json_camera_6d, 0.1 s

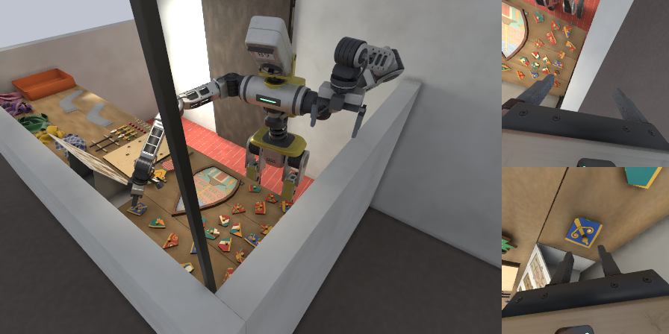R -519 146 1190, -41 73 54, 17 65 -74, 46. L 239 -115 768, 1 75 66, 87 32 -37, 110. Base. Camera 960, -1 -75 -66
{"right": {"position": [-0.519, 0.146, 1.190], "rotation": [0.896, 0.208, 0.393, 0.175, 0.647, -0.742], "gripper": 0.046}, "left": {"position": [0.239, -0.115, 0.768], "rotation": [0.488, -0.577, 0.655, 0.873, 0.315, -0.372], "gripper": 0.110}, "base": [0.000, 0.000, 0.000]}

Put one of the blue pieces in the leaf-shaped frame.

{"right": {"position": [-0.519, 0.149, 1.192], "rotation": [0.896, 0.209, 0.392, 0.175, 0.646, -0.743], "gripper": 0.046}, "left": {"position": [0.239, -0.115, 0.768], "rotation": [0.488, -0.577, 0.655, 0.873, 0.315, -0.372], "gripper": 0.110}, "base": [0.000, 0.000, 0.000]}
